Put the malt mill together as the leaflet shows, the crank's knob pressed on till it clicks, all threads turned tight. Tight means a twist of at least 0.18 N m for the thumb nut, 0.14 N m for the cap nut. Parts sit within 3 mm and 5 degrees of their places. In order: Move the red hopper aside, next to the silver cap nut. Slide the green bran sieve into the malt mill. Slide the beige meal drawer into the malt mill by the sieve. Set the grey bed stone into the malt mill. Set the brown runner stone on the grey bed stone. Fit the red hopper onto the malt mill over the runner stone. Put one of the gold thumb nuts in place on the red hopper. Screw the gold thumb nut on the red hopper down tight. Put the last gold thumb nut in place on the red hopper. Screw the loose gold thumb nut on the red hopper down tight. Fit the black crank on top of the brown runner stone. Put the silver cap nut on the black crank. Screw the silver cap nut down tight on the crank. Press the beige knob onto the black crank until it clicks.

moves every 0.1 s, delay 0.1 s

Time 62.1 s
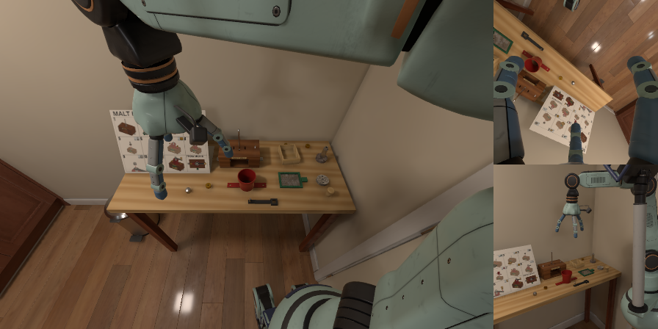C551 R473566307500600500402500481142t500418647i571541647m429541647e545508257

hold
B502502498
B507507494
B513514489
B520520483
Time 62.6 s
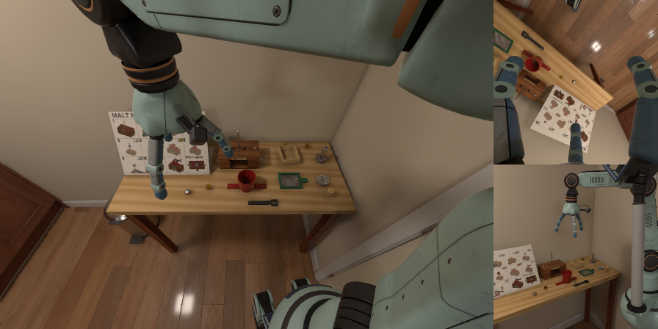C551 R473566307500600501402500481142t500418647i571541647m429541647e544508258

B526525478
B530530475
B532532473
B533533471
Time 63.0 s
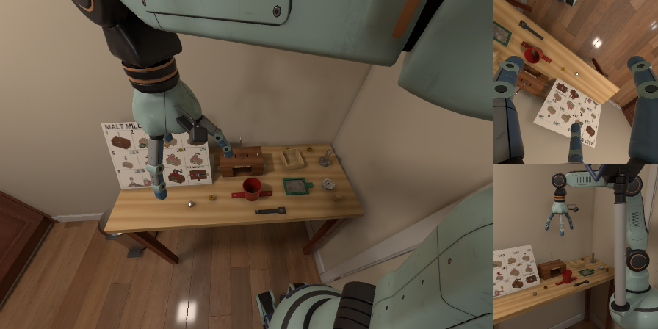C551 R473566307500600500402500481142t500418647i571541647m429541647e545508257

B532532472
B530530474
B526526477
B522521481
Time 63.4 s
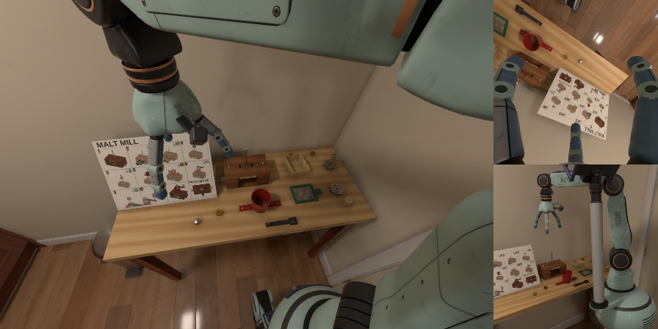C551 R474567307500600500402500481142t500418647i571541647m429541647e545507257

B515515487
B509509492
hold
hold
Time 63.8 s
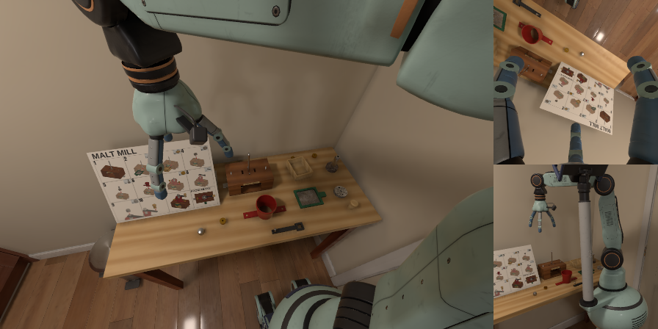C551 R474567307500600500402500481142t500418647i571541647m429541647e545507257

hold
hold
hold
hold
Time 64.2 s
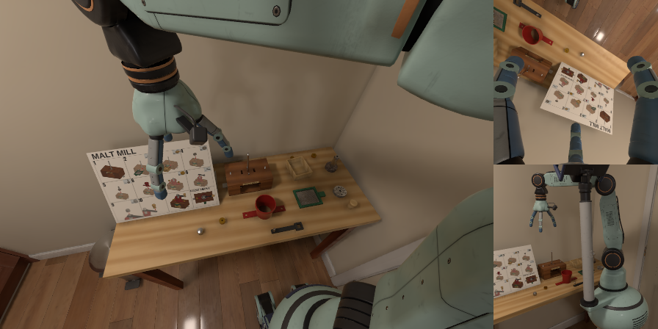C551 R473566307500600500402500481142t500418647i571541647m429541647e545507257

hold
hold
R500505500e500504500
R500513500e500513501
R500520499e500522501
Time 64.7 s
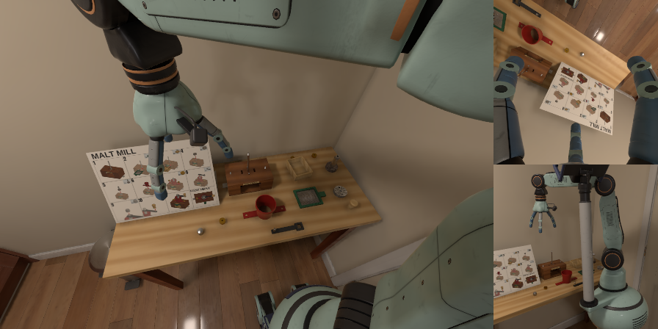C551 R473567307500600500402500481142t500418647i571541647m429541647e545508257

R500523498500500500500e500525501
R500523499e501524501
R500521501e501522500
R500520502e501521500
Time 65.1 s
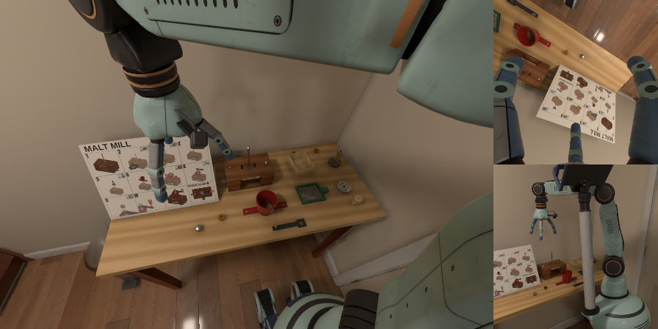C551 R474568306500600500402500481142t500418647i571541647m429541647e545508257

R500515501e500520501
R500508500e500516500
hold
hold
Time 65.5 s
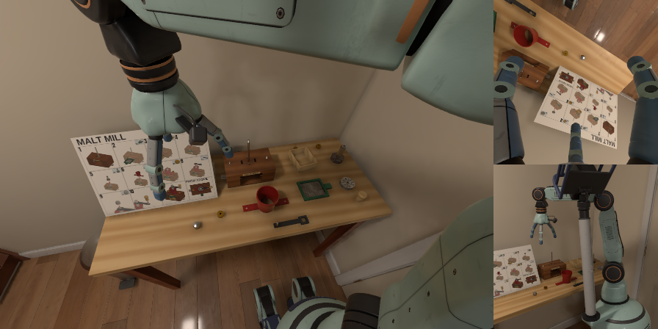C551 R474565306500600500402500481142t500418647i571541647m429541647e545508257

hold
hold
R507505504500502500500t500502500i498499500m502499500
R516512508500505500500t500512500i490494500m510494500
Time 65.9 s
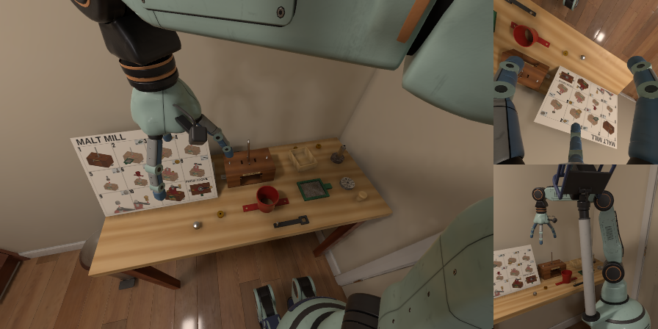C551 R475566307500600500402500482142t500419647i570540647m430540647e546508257

R525525513500508500500i490494500m510494500
R531537517500510500500t500510499i491495499m509495499
R534544519501511500500t500506499i491495499m509495499
R535545519501511500500t500505500i490495500m510495500
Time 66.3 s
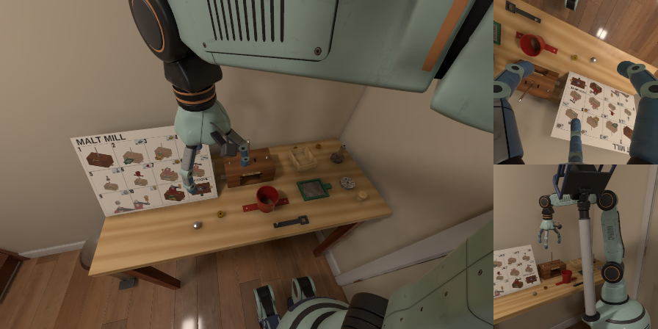C551 R488581314500600500400500496116t500433646i557533647m443533647e550507254

R535547519500511500500t500505500i495497500m505497500
R535548519500512499500t500507500i495497500m505497500
R534548518501511499500t500508500
R534549518501511499500t500503501i491494500m509494500
